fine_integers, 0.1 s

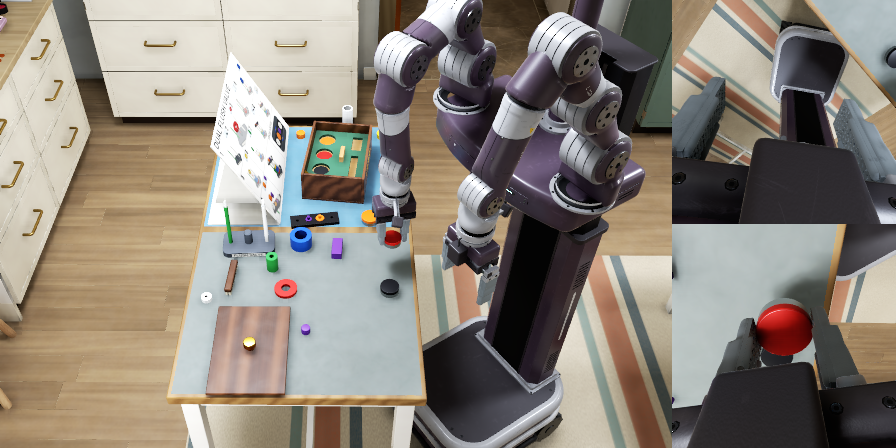R 281 -132 914, 0 1 -100, -93 36 1, 45. L 352 194 1117, -1 0 -100, 0 -100 0, 94. Base. Camera 1059 844 2190, -38 -60 -70, -84 54 0
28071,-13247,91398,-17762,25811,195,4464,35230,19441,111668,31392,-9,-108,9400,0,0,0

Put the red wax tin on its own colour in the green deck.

27448,-17855,94641,-19037,25006,153,3858,35223,19394,111693,31415,-9,-77,9400,-8,2,0
